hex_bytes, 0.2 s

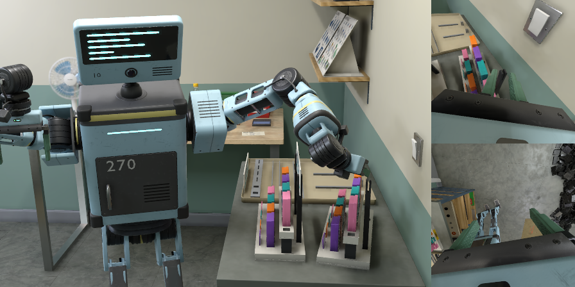R -516 422 1348, -1 100 0, -98 -1 -19, 110. L 414 543 1503, 63 51 58, 68 0 -73, 26. Base. Camera 833, -1 28 96, 100 3 0

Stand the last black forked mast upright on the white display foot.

800800800800800800000800800800800800800C3F8677CC8CC
